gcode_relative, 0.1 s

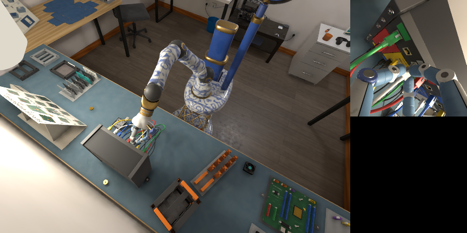R 717 -127 238, 66 -4 -75, 33 -89 33, 9, tips 0 -14 145, 9 5 143, -12 7 144. Base. Camera 919 126 953, -49 -18 -85, -44 89 7

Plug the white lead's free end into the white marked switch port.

G91 G1 X0.0 Y0.0 Z0.0 A0.0 B0.0 C0.0 S0.0
